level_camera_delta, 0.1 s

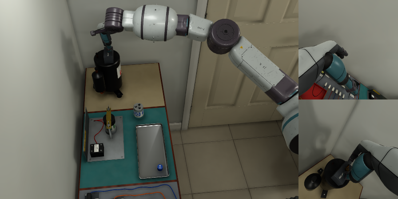R -216 962 1130, -1 100 0, -39 -1 92, 17, tips 21 32 153, 23 83 155, 9 56 78. L -2 835 146, -48 44 76, 79 -17 60, 119, tips 21 13 152, 30 -130 154, 6 -130 154. Base. Camera 1259, -1 77 63, 100 1 0

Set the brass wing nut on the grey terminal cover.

R500501501500500500501t501499500i500501499m500500500 L500500501 B500500500
